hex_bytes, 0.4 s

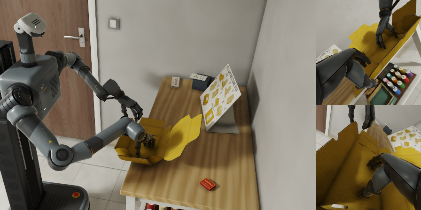R -17 1072 1275, 3 100 0, 42 -1 91, 79, tips 17 -2 123, 28 94 125, 6 93 124, -17 94 121. L -87 1029 1496, 29 94 -18, -80 34 50, 53, tips 17 -12 124, 27 -81 125, 6 -82 125, -16 -81 121. Base. Camera 1870, 3 53 85, 100 -6 0

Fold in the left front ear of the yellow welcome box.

8008008008008008002A88008008008008008008008197FF80080080083B5A89967AC80E814747800800800800800800800800800800800800800800800
